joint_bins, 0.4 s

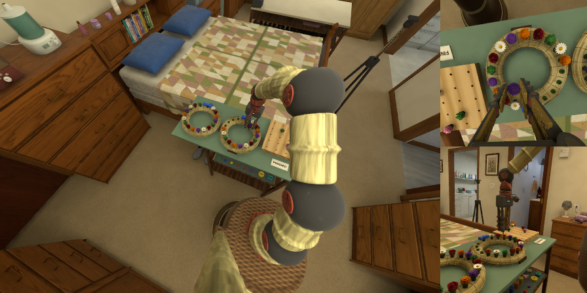R joints -16 24 27 86 0 43 30, 613 166 931, -1 -1 -100, 24 97 -1, 29. Torso joints 246. Base. Camera 39 210 1717, 43 12 -89, 26 -97 0

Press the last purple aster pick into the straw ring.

100 148 119 103 126 141 159 45 128 128 128 128
